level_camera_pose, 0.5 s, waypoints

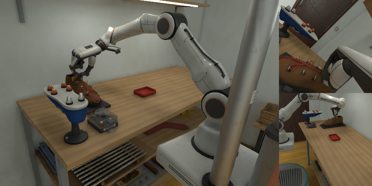R -314 313 975, -34 94 -7, -71 -31 -63, 0, tips 24 56 154, 27 75 157, 9 63 91, -14 59 82, -31 59 74. Base. Camera 445, 2 37 93, 100 -4 0
R422578494466594493429469437000t500500500i500500500m500500500r500500500l500500500 B500500500

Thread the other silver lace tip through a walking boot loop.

R423579495468594489429468437000t500504498i501496498m500500501l501499500
